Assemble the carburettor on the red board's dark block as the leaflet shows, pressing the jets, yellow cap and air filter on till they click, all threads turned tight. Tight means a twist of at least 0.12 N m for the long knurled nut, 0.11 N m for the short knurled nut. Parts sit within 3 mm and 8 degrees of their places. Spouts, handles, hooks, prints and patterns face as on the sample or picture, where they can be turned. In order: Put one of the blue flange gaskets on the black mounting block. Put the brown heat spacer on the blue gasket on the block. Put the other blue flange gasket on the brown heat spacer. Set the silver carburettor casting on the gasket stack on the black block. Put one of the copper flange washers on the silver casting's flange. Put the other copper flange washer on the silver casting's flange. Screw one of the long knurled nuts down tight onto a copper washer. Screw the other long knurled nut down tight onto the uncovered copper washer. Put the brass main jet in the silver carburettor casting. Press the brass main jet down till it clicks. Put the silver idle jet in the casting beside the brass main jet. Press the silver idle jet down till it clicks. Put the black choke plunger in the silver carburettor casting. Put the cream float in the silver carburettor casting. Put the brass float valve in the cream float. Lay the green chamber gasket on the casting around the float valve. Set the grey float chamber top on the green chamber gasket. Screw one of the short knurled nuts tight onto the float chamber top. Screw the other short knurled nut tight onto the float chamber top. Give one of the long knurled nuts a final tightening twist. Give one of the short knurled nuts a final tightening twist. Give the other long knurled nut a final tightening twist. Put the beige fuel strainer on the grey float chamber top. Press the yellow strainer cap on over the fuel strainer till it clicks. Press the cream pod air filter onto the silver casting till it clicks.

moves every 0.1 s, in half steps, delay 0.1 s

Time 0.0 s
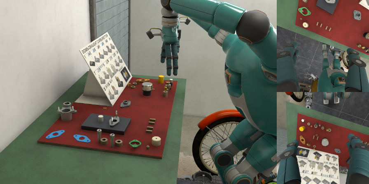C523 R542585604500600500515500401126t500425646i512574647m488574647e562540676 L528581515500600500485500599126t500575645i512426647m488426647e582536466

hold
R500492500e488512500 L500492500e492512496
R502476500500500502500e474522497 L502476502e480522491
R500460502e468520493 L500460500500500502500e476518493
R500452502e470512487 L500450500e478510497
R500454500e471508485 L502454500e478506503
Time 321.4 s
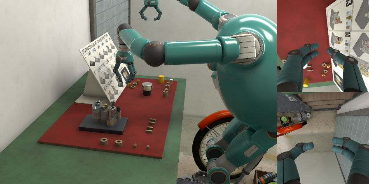C523 R521576732500600500402500518042t500470629i512529630m488529630e588546711 L486624588499600498408500540022t500520645i512481647m488481647e517572520

L534514599502510500500
L534514599502510500500
L534516597502510500500
L534516597502510500500
L534514597502508500500
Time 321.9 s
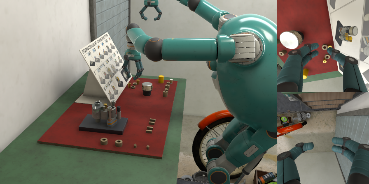C523 R521576732500600500402500518042t500470629i512529630m488529630e588546711 L495628615500600499413500549022t500520645i512481647m488481647e519574543

L533514591500508500500
L525520570500506500500
L514528539502504500500
L503524514
L500512502
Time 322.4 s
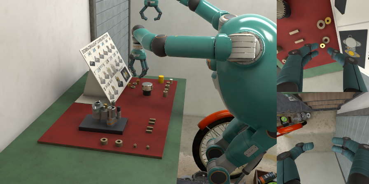C523 R521576732500600500402500518042t500470629i512529630m488529630e588546711 L501634633500600500415500553022t500520645i512481647m488481647e526575563

hold
hold
hold
hold
L496512498
L494524499498500502500
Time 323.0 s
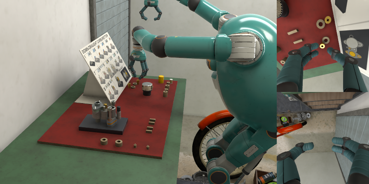C523 R521576732500600500402500518042t500470629i512529630m488529630e588546711 L501634633500600500415500553022t500520645i512481647m488481647e527576563

L496526500
L500522500
L500514500
hold
hold
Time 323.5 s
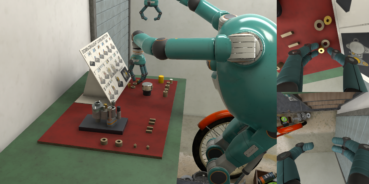C523 R521576732500600500402500518042t500470629i512529630m488529630e588546711 L500640633499600499415500553022t500520645i512481647m488481647e527578564

hold
Lt500495500i500506500m500505500
hold
Lt500495500i500506500m500505500
Lt500495500i500506500m500505500
Lt500495500i500506500m500505500
Lt500495500i500506500m500505500
